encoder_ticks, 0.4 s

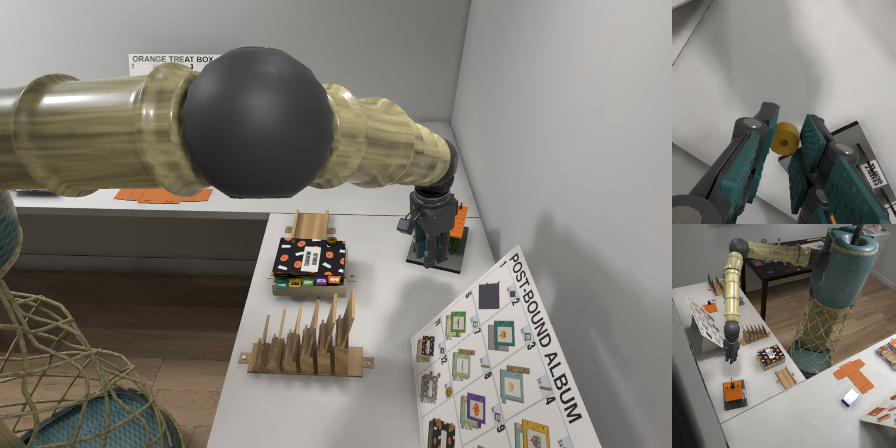R joints 113 59 37 88 99 52 -137, 782 -558 976, 14 -4 -99, 34 94 1, 20. Torso joints 812. Base. Camera 178 -928 1603, 52 58 -63, 73 -68 -1
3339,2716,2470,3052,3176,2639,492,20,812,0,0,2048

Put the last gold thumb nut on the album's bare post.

3383,2723,2473,3205,3124,2643,393,11,812,0,0,2048
